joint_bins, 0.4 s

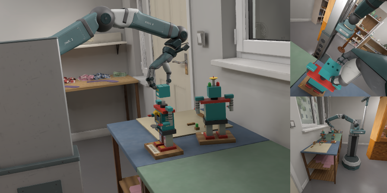R joints 79 56 55 107 -165, 135 -521 287, -16 1 -99, 2 100 0, 41, tips 16 18 124, 23 74 125, 7 74 126. Torso joints 698. Base. Camera -1183 -83 557, 94 -26 -22, -28 -96 -8

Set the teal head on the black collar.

128 131 129 124 128 69 128 128 128 128 128 128 128 128 128 128 128 128 128
